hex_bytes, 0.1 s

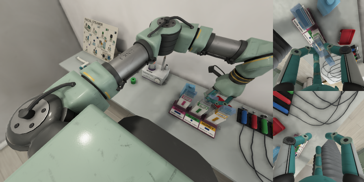R 553 402 21, 0 100 1, -55 1 -84, 44, tips 0 -30 147, 26 15 147, -26 15 147. L 358 403 248, 5 100 7, 56 -8 82, 17, tips 0 24 146, 6 -11 141, -6 -11 141. Base. Camera 601, 0 81 59, 100 0 0

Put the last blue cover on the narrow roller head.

800800800800800800B0B8008008008008008008008008008017FD841800800800FB1800800800800800800800800800800800800
